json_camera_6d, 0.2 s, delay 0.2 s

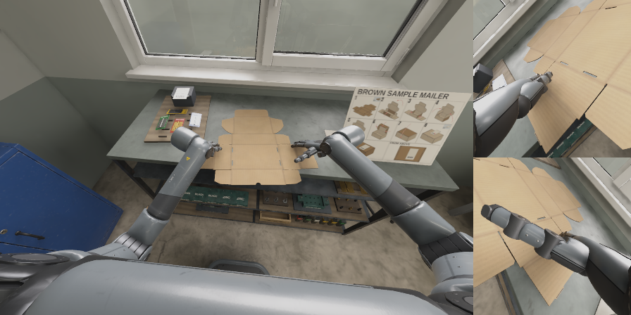R 326 15 724, 7 72 69, -37 -62 69, 96, tips 125 10 37, 33 142 97, 6 155 98, -22 144 97. L -133 18 722, -5 73 69, -27 65 -71, 29, tips 58 -103 74, 33 -143 96, 6 -155 99, -22 -144 97. Base. Head 5 52. Camera 1444, 0 -62 -79
{"right": {"position": [0.326, 0.015, 0.724], "rotation": [-0.925, 0.303, -0.228, -0.374, -0.624, 0.686], "gripper": 0.096, "thumb": [0.125, 0.010, 0.037], "index": [0.033, 0.142, 0.097], "middle": [0.006, 0.155, 0.098], "ring": [-0.022, 0.144, 0.097]}, "left": {"position": [-0.133, 0.018, 0.722], "rotation": [0.963, 0.215, -0.165, -0.267, 0.653, -0.709], "gripper": 0.029, "thumb": [0.058, -0.103, 0.074], "index": [0.033, -0.143, 0.096], "middle": [0.006, -0.155, 0.099], "ring": [-0.022, -0.144, 0.097]}, "base": [0.000, 0.000, 0.000], "head": [0.089, 0.907]}

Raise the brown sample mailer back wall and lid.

{"right": {"position": [0.321, 0.057, 0.693], "rotation": [-0.953, 0.241, -0.184, -0.298, -0.632, 0.716], "gripper": 0.096, "thumb": [0.125, 0.011, 0.037], "index": [0.033, 0.143, 0.096], "middle": [0.006, 0.147, 0.108], "ring": [-0.022, 0.144, 0.096]}, "left": {"position": [-0.142, 0.030, 0.715], "rotation": [0.935, 0.281, -0.216, -0.349, 0.619, -0.704], "gripper": 0.025, "thumb": [0.058, -0.103, 0.074], "index": [0.033, -0.143, 0.097], "middle": [0.006, -0.147, 0.106], "ring": [-0.022, -0.143, 0.098]}, "base": [0.000, 0.000, 0.000], "head": [0.089, 0.907]}
